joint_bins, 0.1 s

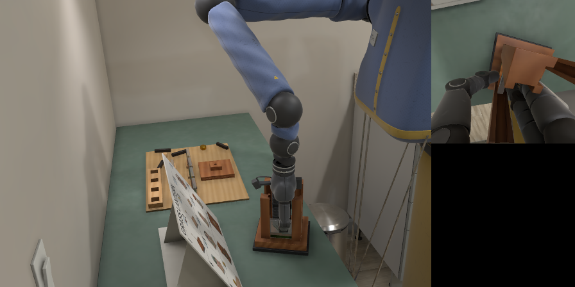R joints 97 -10 -120 109 -63 -2 -57, 485 202 86, 0 -8 -100, -11 -99 8, 14, tips 0 -19 172, 15 22 191, -15 14 190. Torso joints 877. Base. Camera 707 1293 850, -4 -91 -41, -100 7 -6

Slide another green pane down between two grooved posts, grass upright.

132 129 131 130 127 131 129 24 128 127 129 128 128 128 128 128 128 127 128 128 128
